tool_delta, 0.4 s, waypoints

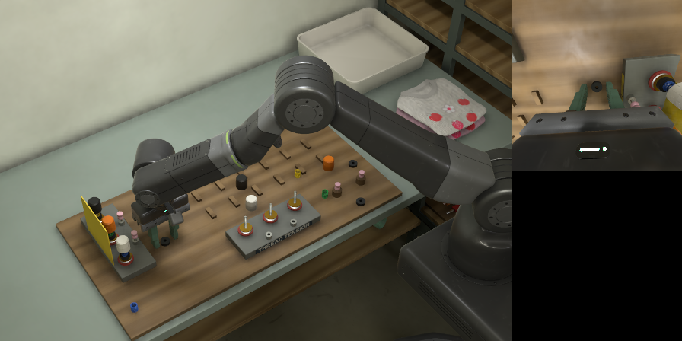R -199 1282 1094, 1 100 0, -83 1 -56, 35. Base. Camera 2091, 0 70 71, 100 0 0

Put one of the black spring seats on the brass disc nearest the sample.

R500500504500500501501 B500499500
